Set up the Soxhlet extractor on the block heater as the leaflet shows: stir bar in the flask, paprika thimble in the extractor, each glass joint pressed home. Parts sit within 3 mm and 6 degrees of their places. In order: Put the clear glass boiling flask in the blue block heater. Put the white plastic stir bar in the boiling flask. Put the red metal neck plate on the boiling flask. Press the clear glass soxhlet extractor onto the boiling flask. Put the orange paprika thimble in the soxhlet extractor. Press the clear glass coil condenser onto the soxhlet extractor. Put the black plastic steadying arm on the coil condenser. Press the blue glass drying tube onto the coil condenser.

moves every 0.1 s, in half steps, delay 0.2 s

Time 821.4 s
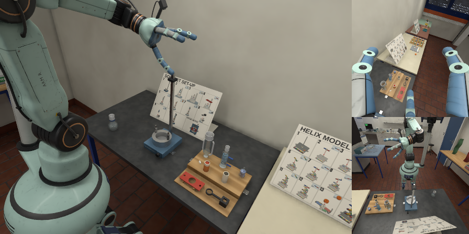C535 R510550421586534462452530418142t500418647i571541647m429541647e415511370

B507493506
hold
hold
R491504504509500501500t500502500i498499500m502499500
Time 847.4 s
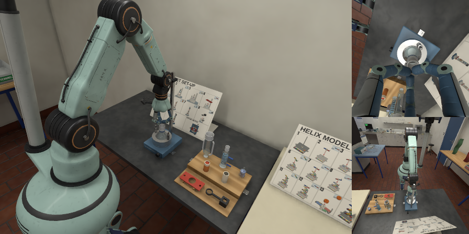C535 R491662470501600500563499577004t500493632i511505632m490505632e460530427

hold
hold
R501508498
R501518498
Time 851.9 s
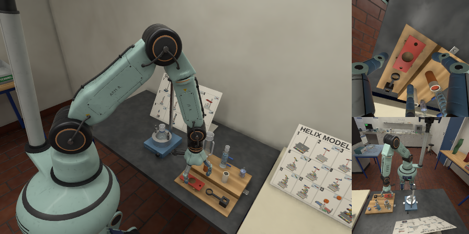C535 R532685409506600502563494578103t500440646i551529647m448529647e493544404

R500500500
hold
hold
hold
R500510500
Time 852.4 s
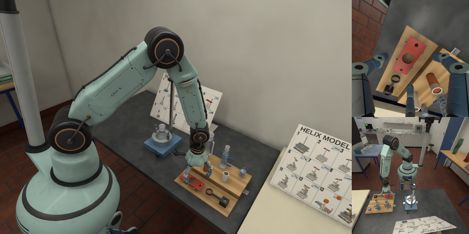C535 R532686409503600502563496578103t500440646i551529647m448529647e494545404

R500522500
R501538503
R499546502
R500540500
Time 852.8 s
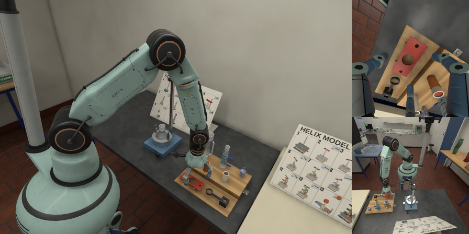C535 R532691409503600502563496578103t500440646i551529647m448529647e496548404

R500528500
R500514500
hold
R500500500
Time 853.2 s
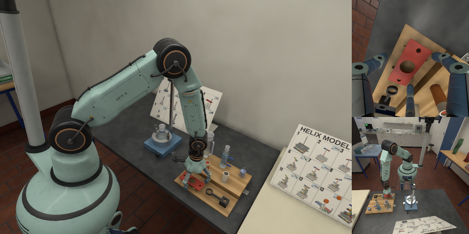C535 R532697409503600502563496578103t500440646i551529647m448529647e500553405

hold
Rt500513501i492496500m508496500
Rt500526501
Rt500524500
hold
Rt500506499
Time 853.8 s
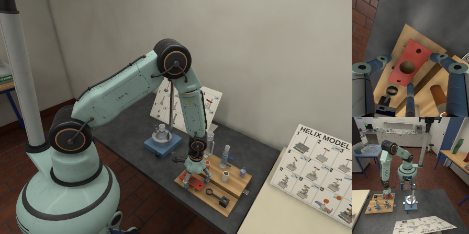C535 R532697409503600502563496578082t500457648i545526647m455526647e500553405

Rt500509497i499498499m501498499
Rt500512496i499497499m502496500
Rt500513495i498495498m502495499
Rt500513496i498493499m503493500
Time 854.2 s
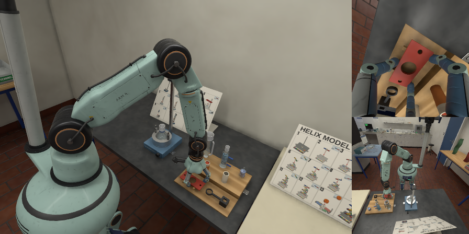C535 R532697409503600502563496578077t500465647i544527647m456527647e500553405

Ri498490499m503490499
Rt500512498i497488500m503488500
hold
hold
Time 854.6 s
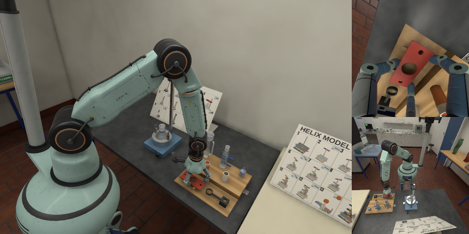C535 R532697409503600502563496578076t500466646i544527646m456527646e500553405

R500488500
R500476500
R500470500
R500472500
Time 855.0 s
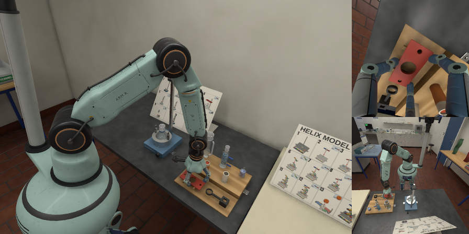C535 R532696409503600502563496578075t500464647i544525646m456525647e499553405

R500484500
hold
hold
R493494508
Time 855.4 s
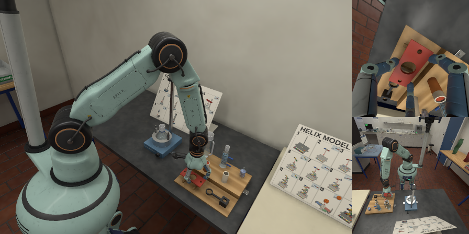C535 R532691409503600503563496578075t500464647i544525646m456525647e497548404

R484486518
R470476533
R460466546
R452456560
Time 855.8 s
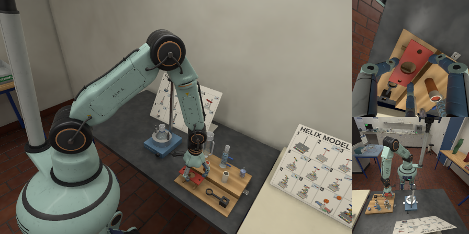C535 R529689412503600502563496578075t500464647i544525646m456525647e495547406

R446452570
R445450574
R447450576
R449450577
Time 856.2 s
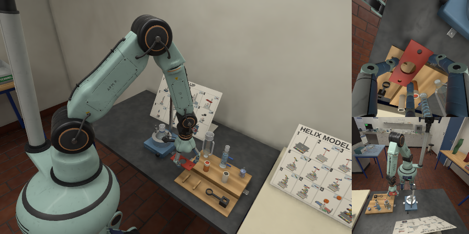C535 R518680425503600502563496578075t500464647i544525646m456525647e485539412

R451450578
R454450580
R456450583499500502500
R460452586
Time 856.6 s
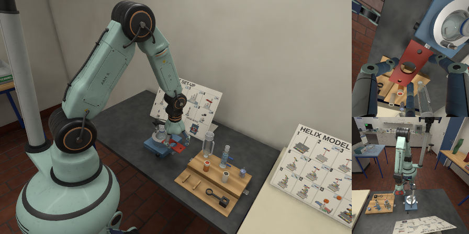C535 R507669442504600502563496578075t500464647i544525646m456525647e471531416

R461454587
R466460582
R471472574
R477498561
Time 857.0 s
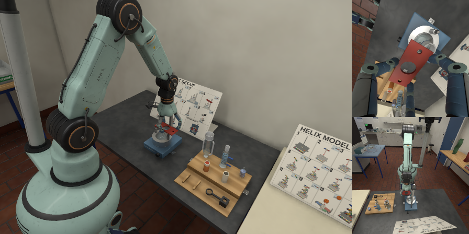C535 R498658460503600501563497578075t500464647i544525646m456525647e461527420

R484522542
R494528522
R498524508500500500500
R500514500
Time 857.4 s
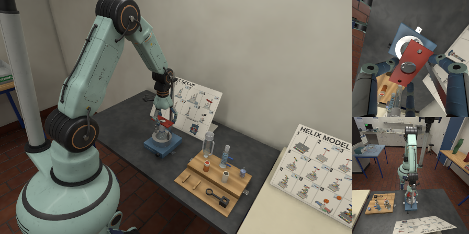C535 R493659472503600501563497578075t500464647i544525646m456525647e459529425

R500506500
R500502500
hold
hold
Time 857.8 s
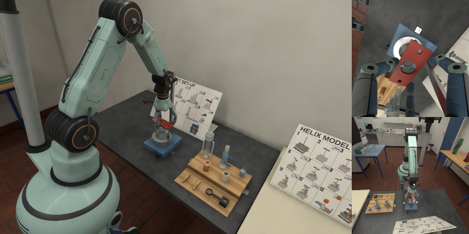C535 R493662472503600501563497578075t500464647i544525646m456525647e460531427

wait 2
R500508500
R500516500499500502500
R500524500
R500528500
R500528500
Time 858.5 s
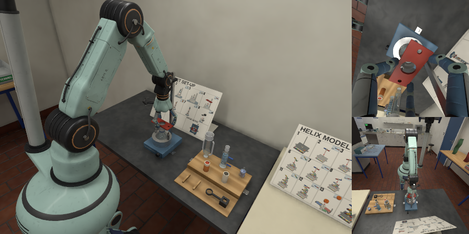C535 R493663472503600501563497578075t500464647i544525646m456525647e461532428

R500526500
R500524500
R500522500
R500522500
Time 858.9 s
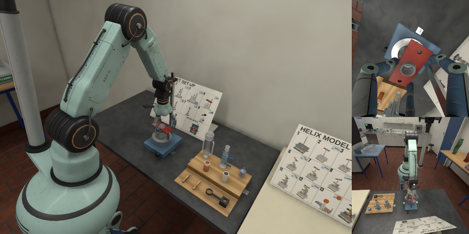C535 R493670472502600501563498578075t500464647i544525646m456525647e464535432

R500520500
R500512500
hold
hold
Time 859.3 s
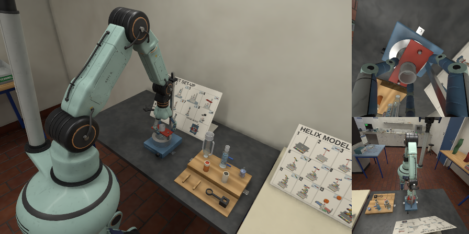C535 R493675472502600501563498578075t500464647i544525646m456525647e466539434

Rt500502499i500501500m500501500
Rt500495502i504503502m496503501
Rt500484503i513508503m487507502
Rt500464502i521511502m479511501
Rt500464499i522512499m478513499
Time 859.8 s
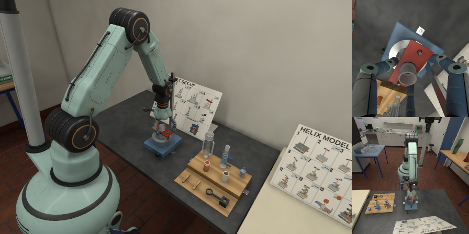C535 R493675472502600501563498578081t500461648i546527647m454527647e465539434

Rt500472496m485509498
Rt500486496
R500500500498500499500
Ri501501499
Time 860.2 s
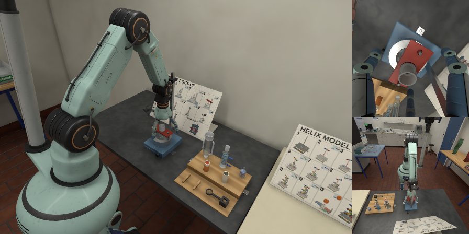C535 R493675472502600501563498578142t500422648i569540648m431540647e466539434

hold
R500498500t500506500i495498499m504497499
R500488500t500513500i490494500m510494500
R502476497503500499500t500512500i490494500
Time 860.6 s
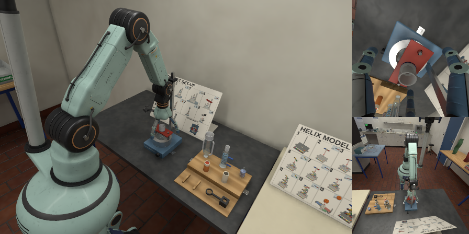C535 R493675472503600500563498578142t500418647i570541647m430541647e465539434

R510460483507500497500t500509500i490494500m509495500
R521446466510500495500t500506500i491494500m509495500
R536450445516500486500t500505500i491495500m509495500
R553460429521500477500t500505500i496498500m503498500
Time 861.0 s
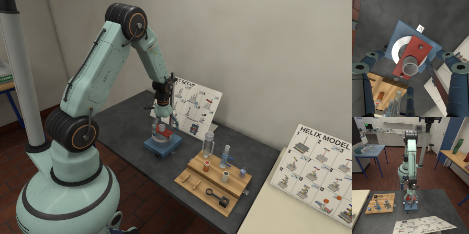C535 R495668470504600504563494578119t500432647i558533647m441534647e464535430

R563468426521500473500t500506500i497498500m503498500
R574468432519500469500t500499500i495497500m504498500
R582470447513502468500t500511501i480488499m520488499
R590470456507502469500t500503500i499500500m501499500
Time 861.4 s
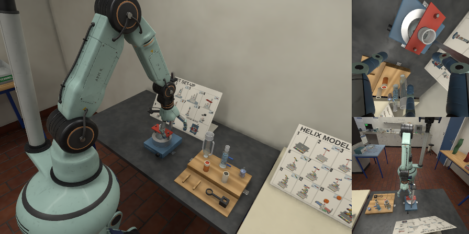C535 R507659456520596519560473575105t500439647i552530647m448530647e461525416

R588474467499500486500t500509500i494497500m507496500
R586476475494500499500t500498499i510506500m491505500
R588478483489502510500
R596478488483502520500m494504499
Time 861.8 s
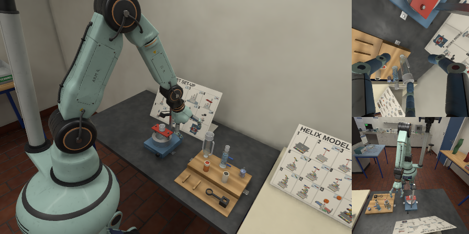C535 R526653448535591521555461574088t500445647i543525647m456525647e462523410

R595482494482502526500
R583492499481502531500
R557504502484502530500
R531514503488500528500
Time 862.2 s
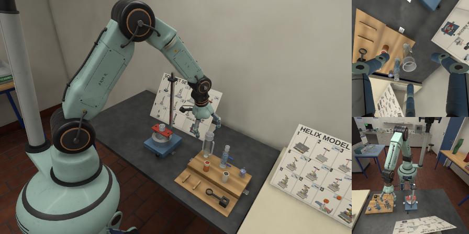C535 R545649446520597510561479577099t500442647i550529647m450529647e472529411

R511516502489500522500
R504510500493500512500
R502504501
hold
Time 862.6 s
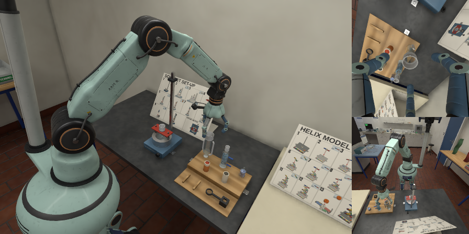C535 R551651446501600500563499577100t500442647i550529647m450529646e484540415

R497500501502500501500
hold
R500500500500500500500
hold
